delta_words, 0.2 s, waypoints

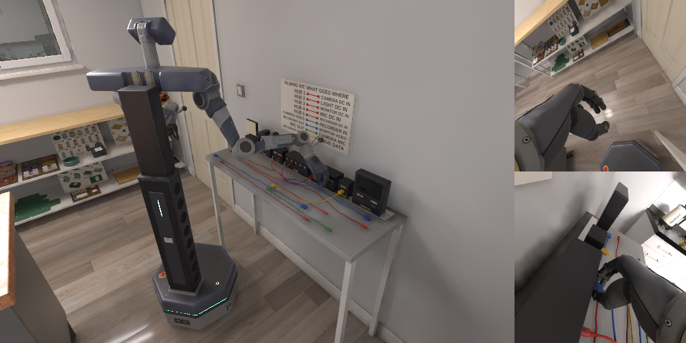R 281 776 1235, 12 99 5, 52 -2 -85, 14, tips 15 33 124, 24 62 125, 7 62 125, -10 42 56, -22 42 51. L -568 725 1758, 21 98 -8, 74 -21 -64, 23, tips 15 -28 124, 23 -66 125, 6 -66 125, -10 -40 66, -21 -39 60. Base. Camera 835, -2 49 87, 100 5 0

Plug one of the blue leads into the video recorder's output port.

R right 7 away 9 tipaway 2 ccw 1 tipright 2 close 14t502530487i498484494m499485493r500500500l501499501 L tipaway 0t500500500m500500500r500500500l500500500
